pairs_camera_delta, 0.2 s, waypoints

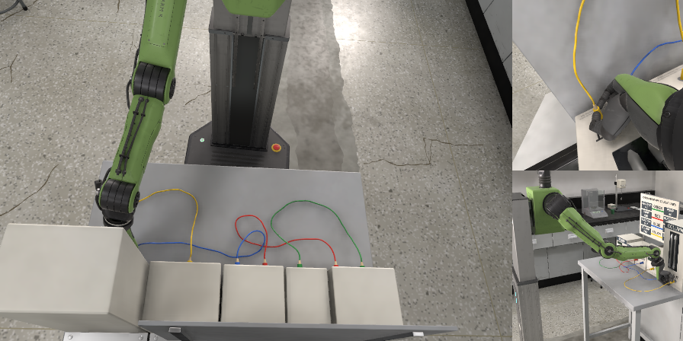R -384 225 936, -67 73 12, 51 34 79, 2, tips 19 34 107, 19 57 108, 6 45 63, -10 43 55. Base. Camera 1008, 9 -46 -88

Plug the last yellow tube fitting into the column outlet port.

position x=+0 y=+2 z=-1 rotation rx=+0.0 ry=-0.1 rz=+0.0 grip=-2 thumb thumb_x=+2 thumb_y=+26 thumb_z=-19 index index_x=+6 index_y=-24 index_z=-18 middle middle_x=+0 middle_y=+0 middle_z=+0 ring ring_x=+0 ring_y=+0 ring_z=+0
